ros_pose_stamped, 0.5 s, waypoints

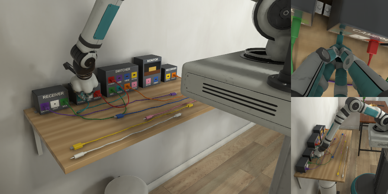R 688 227 974, 53 -18 -83, -54 -82 -17, 1, tips 0 -9 149, 6 -3 151, 9 5 152, 1 5 149, -6 -1 150. Base. Camera -161 588 1336, 71 -59 -38, -63 -77 1
pose: {position: {x: 0.6878, y: 0.2270, z: 0.9738}, orientation: {x: 0.908, y: -0.298, z: 0.295, w: 0.003}}
gripper: {position: 0.0006}
thumb: {thumb_x: 0.0000, thumb_y: -0.0087, thumb_z: 0.1495}
index: {index_x: 0.0063, index_y: -0.0029, index_z: 0.1505}
middle: {middle_x: 0.0093, middle_y: 0.0054, middle_z: 0.1515}
ring: {ring_x: 0.0006, ring_y: 0.0053, ring_z: 0.1492}
little: {little_x: -0.0057, little_y: -0.0015, little_z: 0.1501}
base: {forward: 0.0000, left: 0.0000, turn_left: 0.000}

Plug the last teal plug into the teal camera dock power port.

pose: {position: {x: 0.6929, y: 0.2285, z: 0.9736}, orientation: {x: 0.908, y: -0.298, z: 0.296, w: 0.002}}
gripper: {position: 0.0789}
thumb: {thumb_x: 0.0000, thumb_y: 0.0363, thumb_z: 0.1065}
index: {index_x: -0.0502, index_y: 0.0164, index_z: 0.0824}
middle: {middle_x: -0.0310, middle_y: -0.0431, middle_z: 0.0809}
ring: {ring_x: 0.0310, ring_y: -0.0425, ring_z: 0.0829}
little: {little_x: 0.0501, little_y: 0.0168, little_z: 0.0826}
base: {forward: 0.0001, left: 0.0001, turn_left: 0.000}
